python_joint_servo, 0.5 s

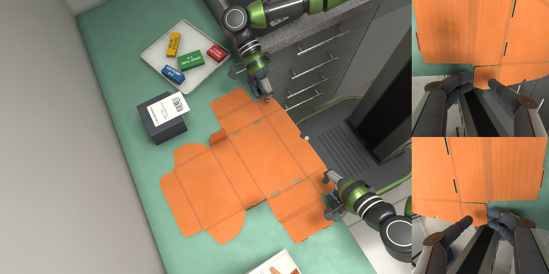R joints 18 -5 88 62 -104 75, 399 -165 826, -2 42 -91, 3 -91 -42, 26, tips 0 -22 145, 12 21 147, -12 22 147. L joints 20 -8 90 63 -103 75, 387 172 825, 2 -43 -90, 3 -90 43, 26, tips 0 22 145, 12 -21 147, -12 -21 147. Torso joints 713. Base. Camera 669 244 1656, -6 -40 -91, -90 42 -13
right.servo_j([0.308, -0.089, 1.535, 1.081, -1.822, 1.308])
right.gripper.move(0.026)
right.move_thumb(0.000, -0.022, 0.145)
right.move_index(0.012, 0.021, 0.147)
right.move_middle(-0.012, 0.022, 0.147)
left.servo_j([0.352, -0.138, 1.578, 1.092, -1.800, 1.312])
left.gripper.move(0.026)
left.move_thumb(0.000, 0.022, 0.145)
left.move_index(0.012, -0.021, 0.147)
left.move_middle(-0.012, -0.021, 0.147)
torso.move(0.713)
base.move(0.000, 0.000, 0.000)

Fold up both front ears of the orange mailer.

right.servo_j([0.281, -0.092, 1.534, 1.083, -1.795, 1.318])
right.gripper.move(0.027)
right.move_index(0.012, 0.021, 0.146)
right.move_middle(-0.012, 0.021, 0.147)
left.servo_j([0.321, -0.141, 1.578, 1.095, -1.770, 1.324])
left.gripper.move(0.027)
left.move_index(0.012, -0.021, 0.146)
left.move_middle(-0.012, -0.022, 0.147)
